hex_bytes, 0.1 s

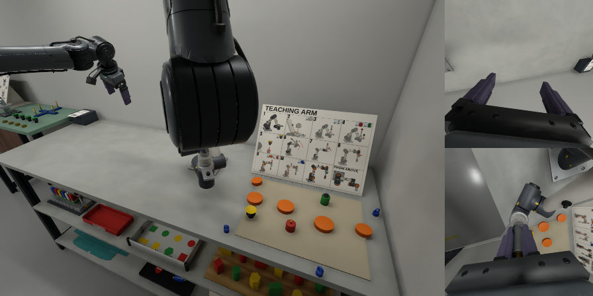R -71 325 578, -3 100 0, 52 2 85, 17. L -451 263 920, -11 91 39, -79 -32 52, 94. Base. Camera 585, -2 51 86, 100 5 0

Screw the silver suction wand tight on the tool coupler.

8048048027FD7FEA83FFB800800800800800800000800800800
